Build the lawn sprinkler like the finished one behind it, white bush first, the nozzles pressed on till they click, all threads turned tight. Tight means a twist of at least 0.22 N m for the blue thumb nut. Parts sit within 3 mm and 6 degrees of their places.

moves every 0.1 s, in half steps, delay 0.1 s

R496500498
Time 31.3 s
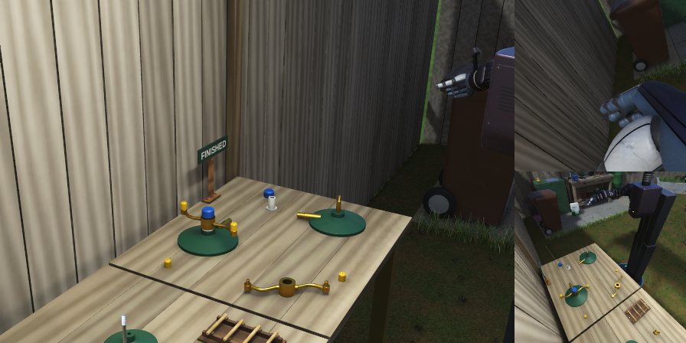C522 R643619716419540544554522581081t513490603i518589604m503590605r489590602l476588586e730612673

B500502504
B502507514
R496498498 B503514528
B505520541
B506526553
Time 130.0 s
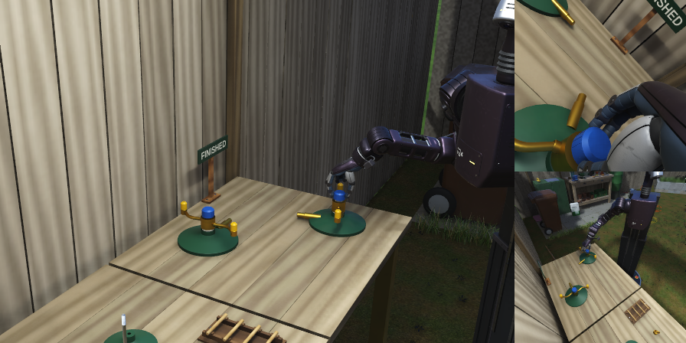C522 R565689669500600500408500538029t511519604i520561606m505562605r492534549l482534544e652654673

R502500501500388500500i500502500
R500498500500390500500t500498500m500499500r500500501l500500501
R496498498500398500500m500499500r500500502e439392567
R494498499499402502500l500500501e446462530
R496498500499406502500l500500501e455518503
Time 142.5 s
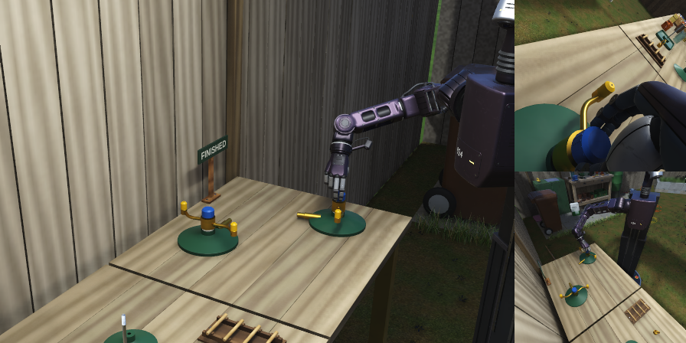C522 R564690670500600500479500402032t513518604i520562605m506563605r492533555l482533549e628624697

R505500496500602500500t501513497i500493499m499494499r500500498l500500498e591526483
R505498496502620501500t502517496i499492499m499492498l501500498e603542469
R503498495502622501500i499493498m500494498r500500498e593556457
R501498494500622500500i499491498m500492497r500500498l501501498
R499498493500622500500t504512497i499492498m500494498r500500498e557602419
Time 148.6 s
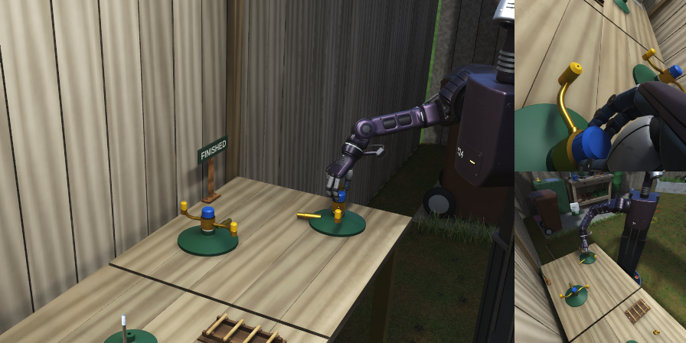C522 R565690670500600500424500436025t511522604i521559605m504558605r491534548l482534543e645631692

R500504496500542500500r500501499l500501500
R499506497500542500500
R500504496500540500500
R500504496501542498500
R498506495501542498500
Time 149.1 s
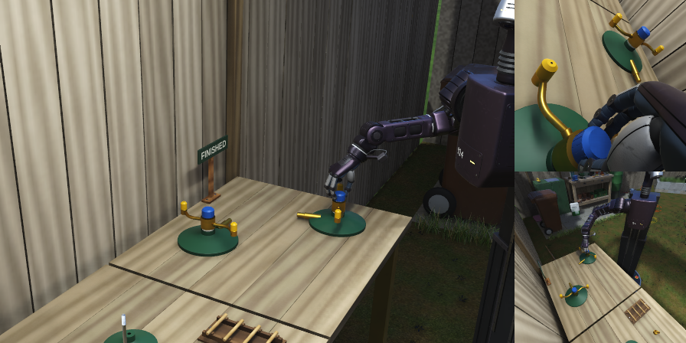C522 R565690670499600500406499467025t512522604i521559605m504558605r492535547l482535543e651636687

R498504495501542498500
R498504495500542500500
R497504496500542500500
R497504496500542500500e501538464
R498504495501540498500
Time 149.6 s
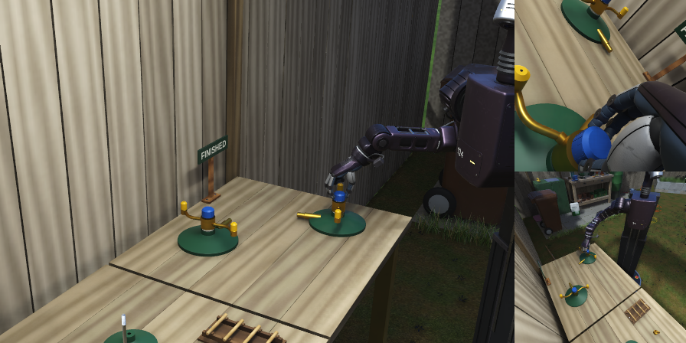C522 R565690670499600500400499504025t512521604i521559605m504558605r492535547l482535543e654648678

R497504496501540498500t507531487m501484494r500501500
R497504496498536499500
R498504495498524499500
hold
hold
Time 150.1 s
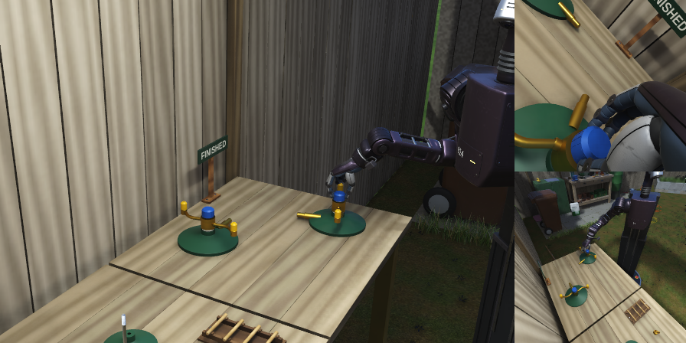C522 R565690670499600500406500534025t512521604i521559605m505558605r492536547l482535543e653656670

hold
R498502495501496498500t503516495i498491498m500492497
R498500495501494498500t500499500i500499500m500499500
R498498495500494500500t500498500i500502500m500502500
R498498495500494500500t500496500i500504500m500504500
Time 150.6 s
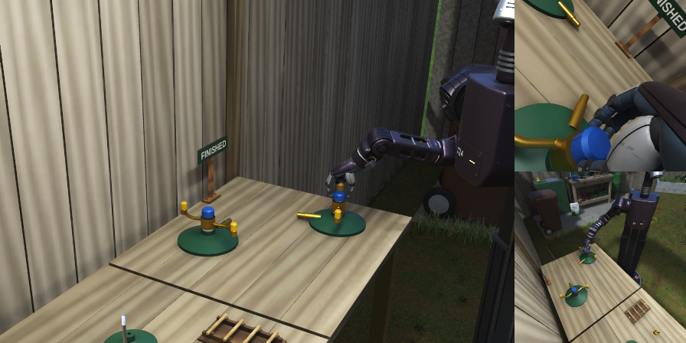C522 R565690670500600500405500533028t512519604i521560605m504559605r492536547l482535543e653656671

Rt501492500i500508500m500507500r500500501l500500501
Ri499506500m501507500r500497503l500500503
Rt500496500i499502500m501503500r500498505l500499503
R498500499r500499503l501497503
Rt500501500m500499500r500500502l501498503
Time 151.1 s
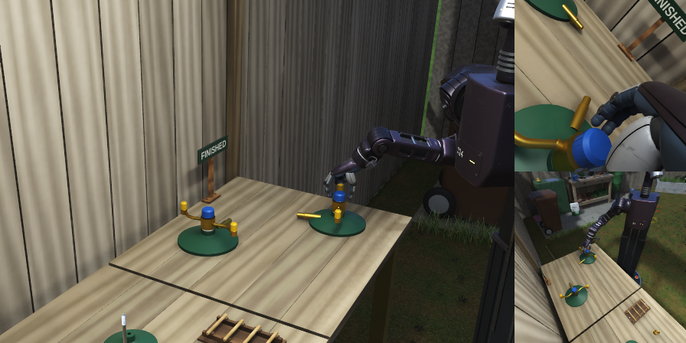C522 R565690669500600500405500531042t513512604i521567605m505567605r492534551l482534546e653655671

R498500499500476500500t500505500i499498500m500498500r500500504l501499504
R501500498500430500500t501516497i499493499m500493498r500500502l500500501
R502498501500398500500t500508499i499496500m500496499r500500502l500500501
R502498501498386499500t500497500i500500501m500500501r500500501l500500501e461368602
R497498501498388499500t499493501m500502501
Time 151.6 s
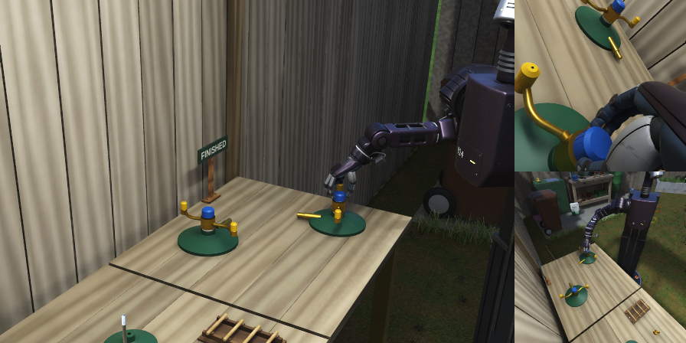C522 R565690669500600500402500480030t514520603i520563605m505563605r492534554l482533549e653641683

R496498500500388500500t499494501i500501500r500500501e430442546
R496498498500388500500t500498501e425488521
R496496495497382501500
R497496496497398501500t500506500i500494500m500495500e412476516
R498498499499436502500i500495500
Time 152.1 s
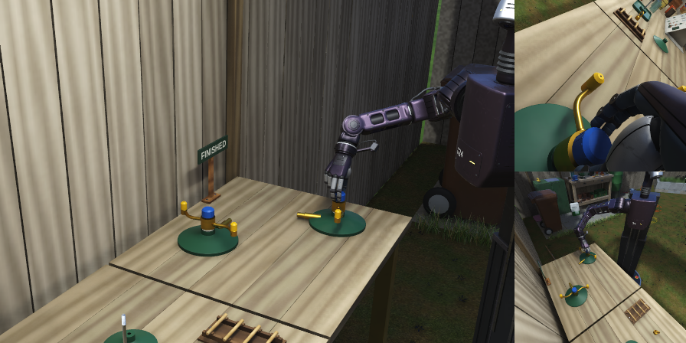C522 R564690670500600500464500407037t513515605i520564605m505564605r492534555l482533550e635627695

R501500498500474500500t500505500i500494500m500495500
Rt500505500i500499500m500495500
Rt501510498i500494499m500495499r500500499l500500499
Rt502523493i499488497m500490496r500500498l500500498
Rt504531487i498483494m500485493r500500497l501500498
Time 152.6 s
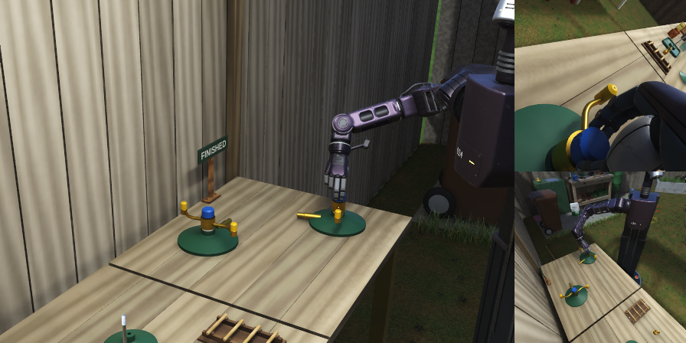C522 R564690670500600500482500402027t512520605i520560606m505559606r492534555l482533550e628624696

Rt504529488i498484495l501501498
R502500496500512500500t503523492i498487496m499489495r500500498l501501498
R502500496500528500500t503526490i498486496m499488495r500500498
R502502496502540501500t503525492i498487497m499489496r500500498l500500498
R501504498502542501500t504525491r500500498l500500498e536504497
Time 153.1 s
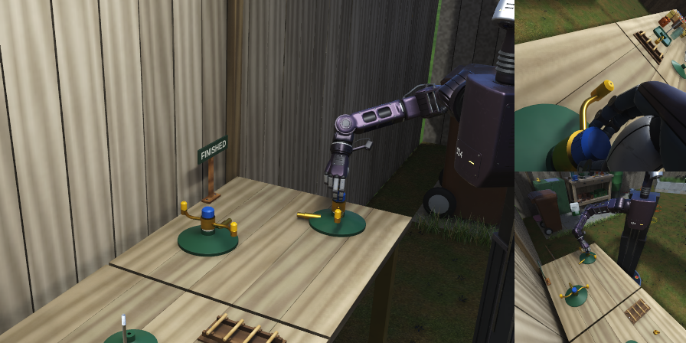C522 R564690670500600500470500405025t511521604i520559605m505559605r492534551l483534547e630625696

R501504498500542500500t505525491r500500498
R501506498500542500500t506528489i498486496m500487495r500500498l500500498
R501506498500542500500t507531487i498484495m500485494r500501498
R501504498500542500500t507532486i498483495
R499504497500542500500l500501499e536526483
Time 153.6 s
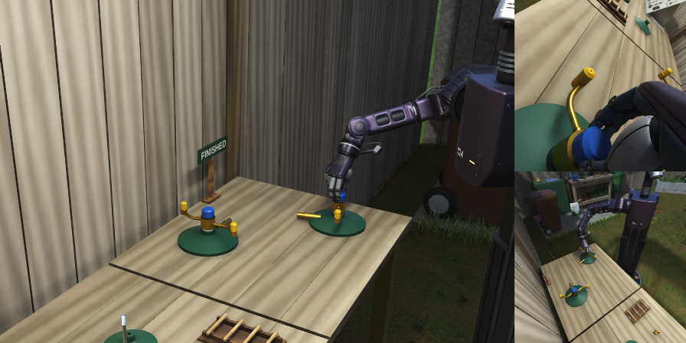C522 R565690670500600500438500422025t510521604i520559605m505559605r492534548l482534544e639626695

R500504496500542500500r499501499
R500504496500542500500
R499504497501542498500t510530488i498485495m499485494l500501499
R499504497501534498500
R498504499500524500500t513529489i497487496m499485495r500501500
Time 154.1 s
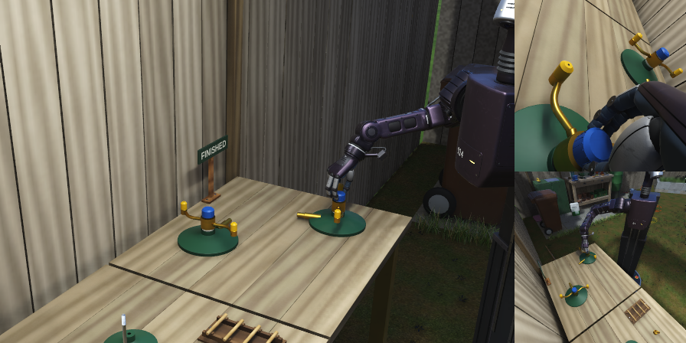C522 R565690669500600500414500448025t507521604i521557605m505559605r491535547l482535543e647631692

R498504499500516500500i497487496m499486495
R498500499500500500500t515528489
hold
hold
hold
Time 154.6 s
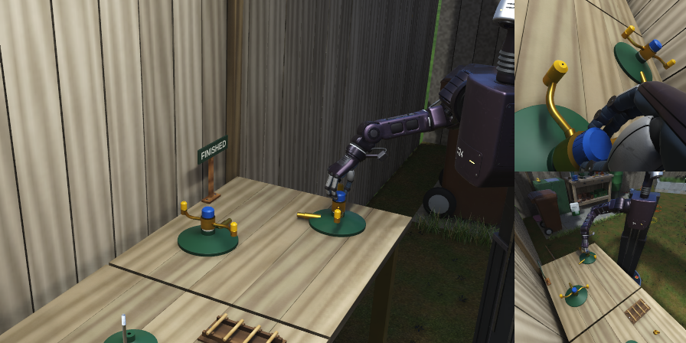C522 R565690669500600499412500452025t512521604i520558605m505559605r491536547l482535542e648632691

hold
Rt508527490i498487496
R498498499500498500500t504513497i499494499m500493498
R497496501500496500500t499500500i500501500m500501500
R497496501501496498500t500498500i500502500m500502500
Rt500496500i500504500m500504500
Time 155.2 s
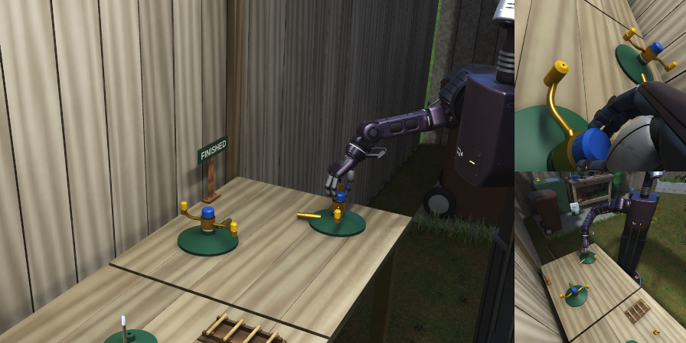C522 R565690670500600499413499450028t513519604i521559605m505560605r491536547l482535542e648631691

R498498499500498500500t500492500i499507500m500507500r500500501l500499502
Rt499493500i499508500m500505500r500497503
Rt499496500i500503500m500502500r500498505l501498505
Rt499500500r500499503l500499503
Rt500501500r500500502
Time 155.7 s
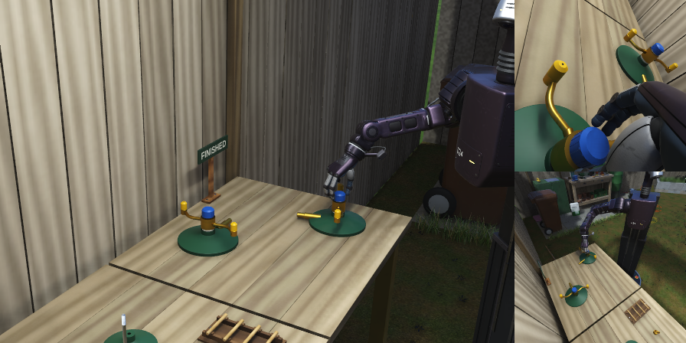C522 R564690670500600499414500449042t513511604i520567605m505566605r491534551l482533546e647631691

R499500497500498500500t500506500i500498500m501498500r500500504l500500503
R499500497500492500500t501516497i499493499m500493498r500500502l501500502e496506498
R499500497502488501500t500510500i500493500m500490500r500500503l501500503e496506498
R499500497503488499500t500498500m500496500
Rt500503500i500499500m501500500
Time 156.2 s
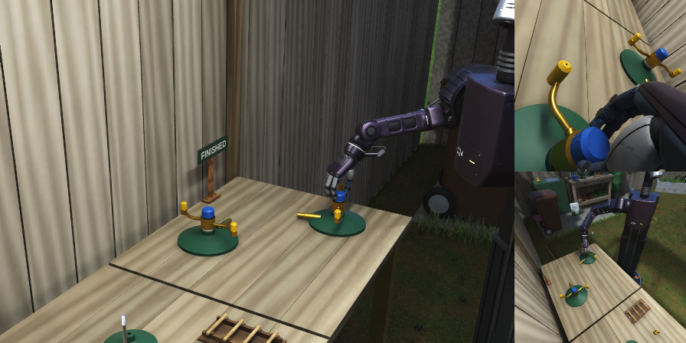C522 R564690670499600500417499445029t513519604i520561605m505560605r491534555l482533550e647631691

R499500497t501518495i499493498m500495497r500500498l500500498
R501500498500498500500t503531489i498487496m500488495
Rt503533487i498485496m499486495
Rt503533486i498483495m499484494r500500498l501500498
R497498496r500500498
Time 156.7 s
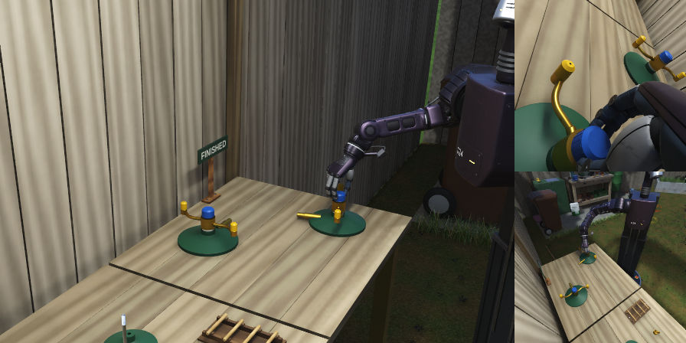C522 R565690670500600500418500442026t513521604i520560605m505560604r492533553l482533548e646631692

Rr500500498l501501498
Rt503529488i498485496m500486495r500500498l500500498
R496496495t503531487i498484496r500500498l500500498
Rt501524492i499488497m501489497r500500498l500500498
Rt502527490i499487497m501488496r500501498
Rt502530488i499485496m500487495r500501498l500501498
Rt503533485i498484495m499485494
R497498496500504500500r500501499
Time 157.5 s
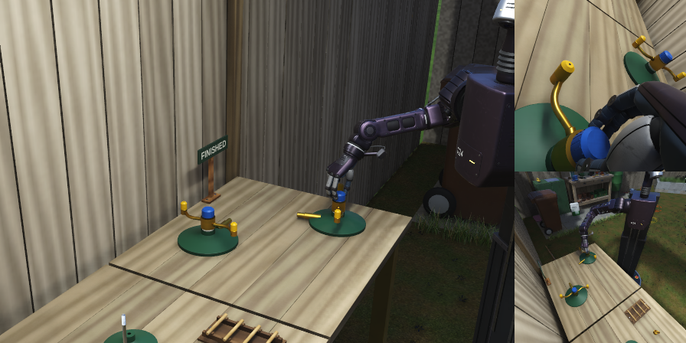C522 R565690670500600500418500443026t513521604i520559605m505559605r492534548l482534543e646631692

R497500496500516500500m500485494
R497502496500530500500r500501499l500501500
R496502495500540500500
R497504496500542500500
R496504498500544500500
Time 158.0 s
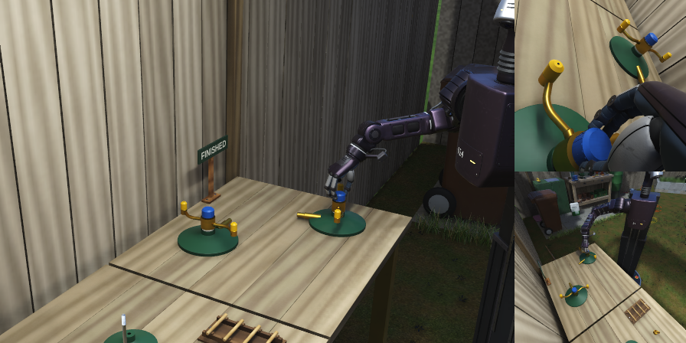C522 R565690669500600500408500461025t509520604i520557605m505559605r492535547l482535543e649634690

R496504500500544500500t510534486i498487496r499501500
R496504500500544500500
R496504500500542500500t514534485m499483493
R496504500501532498500t515532487m499484494
R496504500501524498500t517530488i496490497m499485494
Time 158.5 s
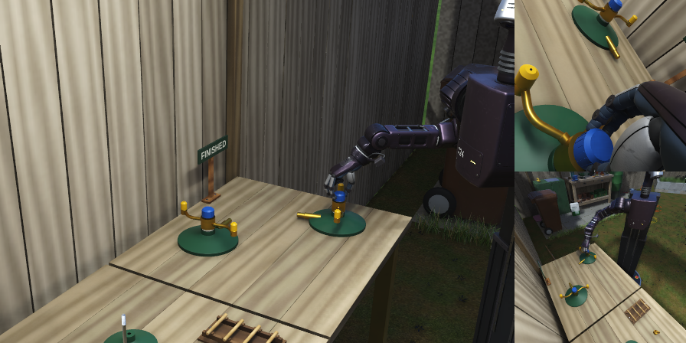C522 R565690669500600500400500495023t504522603i522556604m506560605r491536547l482535543e653644682

R496504500501518498500t518529488
R496500498500494500500t519529489m499486495
Rt520529489
Rt520529488
Rt519530488
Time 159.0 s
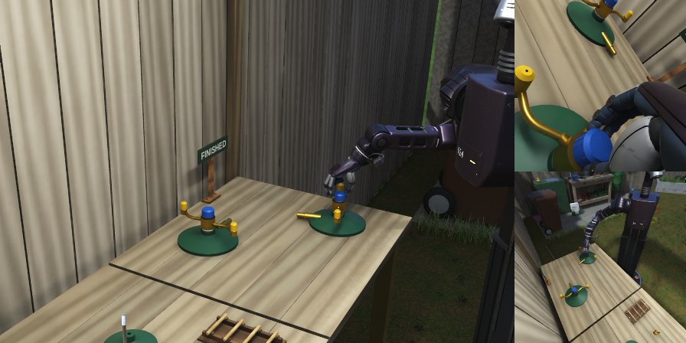C522 R564690669500600500400500496024t506521603i521556604m505559605r491536547l482535543e653645681

hold
R498500499500502500500t511517496i498494499m500492498
R498498499500498500500t500502500i500499500m500499500
R497498501501496498500t499498500i500502500m500502500
R497498501t499497500i500504500m500504500
R500498500500500500500t501492499i500508500m500508500r500500501l500500501
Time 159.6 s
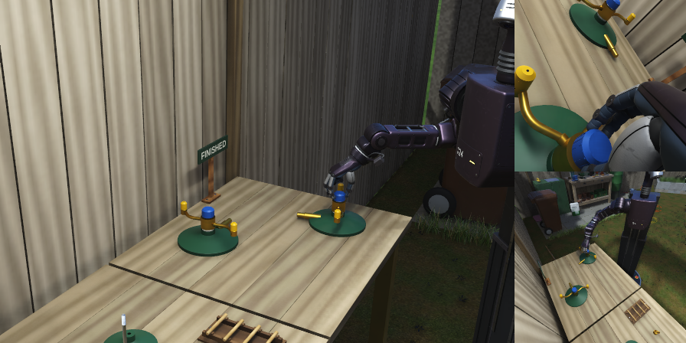C522 R564690669500600500400500494029t507518604i522558605m505561605r491536547l482535543e653644681

Rt503493500i499508500m500505500r500498503l500498502
Rt504496500i499504500m500502500r501498504l501498505
Rt504500500r500499506l500499503
Rt503501500i499500500
Rr500500503l500500501
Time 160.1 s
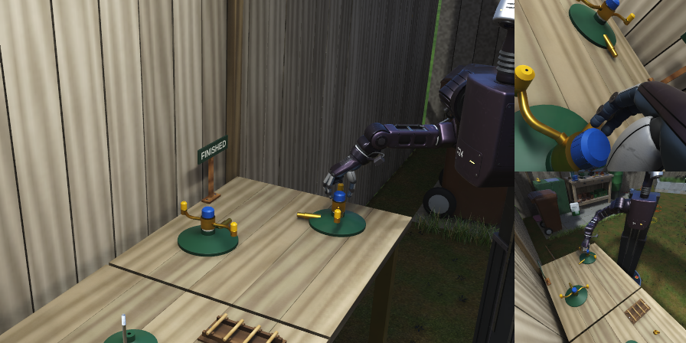C522 R564690669500600500400500494041t511512604i521565605m505566605r492534553l482534547e653644681

hold
Rr500500501l501500501
R501502498l500500501
Rl500500501
Rl500500501
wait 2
R499476497t500491500i500510500m500510500
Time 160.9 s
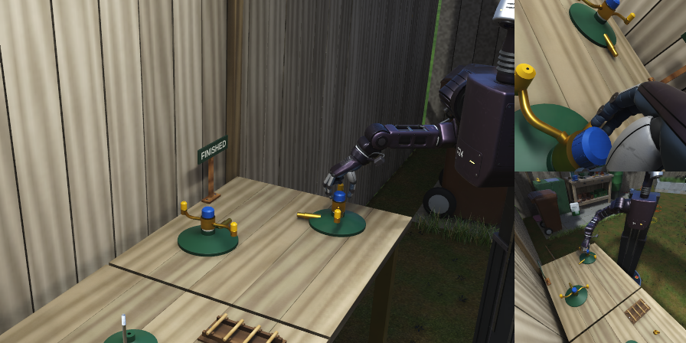C522 R565690670500600500400500494041t512512604i520566605m505566605r491534555l482534549e654644681

R500450496498498499500
R510430490489500499500
R524426481479500498500t500497500
R536434474470500497500e532484495
R543446471462500498500e538508475
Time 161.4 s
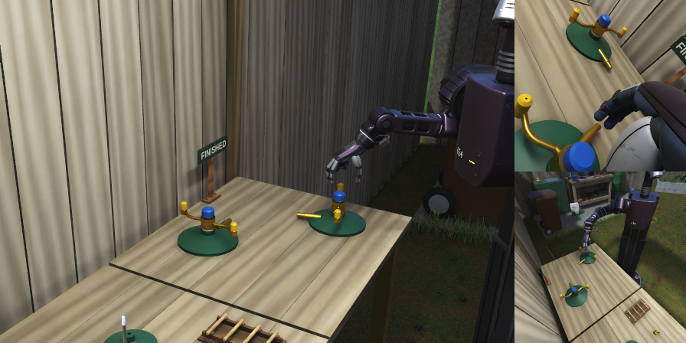C522 R568676667501599490400500494059t512504604i520575605m505576605r491534555l482534549e655639684

R546462468461500497500e540516467
R548470465459500496500
R552476462459500496500
R553480460461500497500
R549482463468500496500
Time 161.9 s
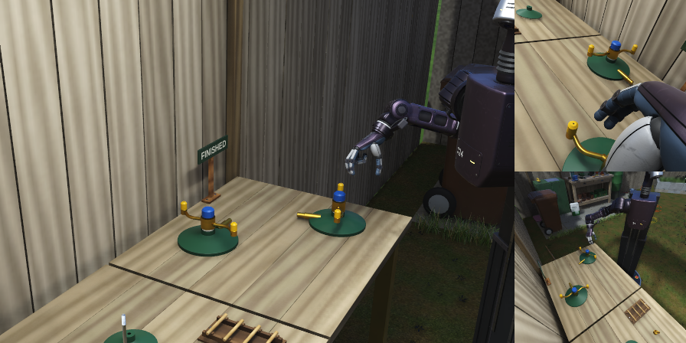C522 R581667657503590456400500494060t512503604i520575605m505576605r491534555l482534549e667640677

R542484468474500498500
R525490479
hold
hold
hold
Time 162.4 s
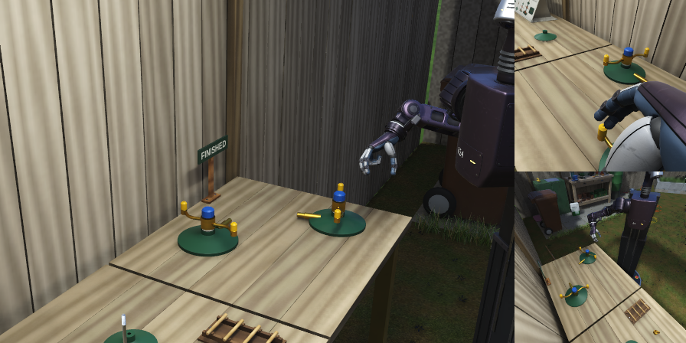C522 R588664652503582443400500494060t512503604i520575605m505576605r491534555l482534549e674640670

hold
hold
hold
hold
hold
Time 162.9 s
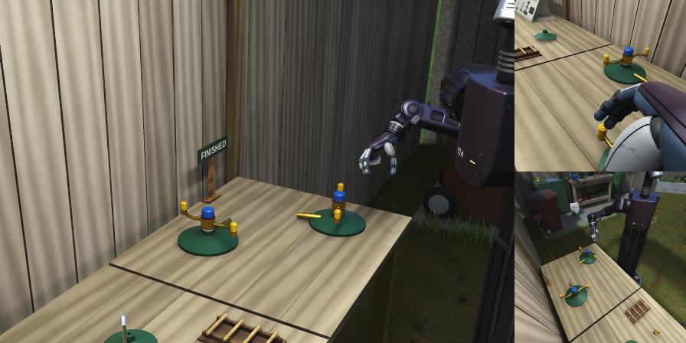C522 R588664652504582443400500494060t512503604i520575605m505576605r491534555l482534549e674640670

hold
hold
hold
hold
hold
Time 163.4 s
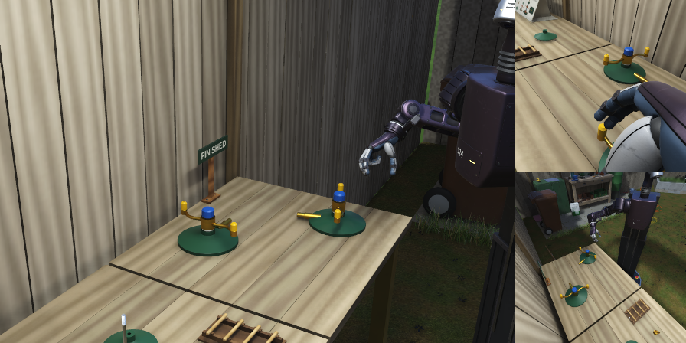C522 R588664652504582443400500494060t512503604i520575605m505576605r491534555l482534549e674640670

done
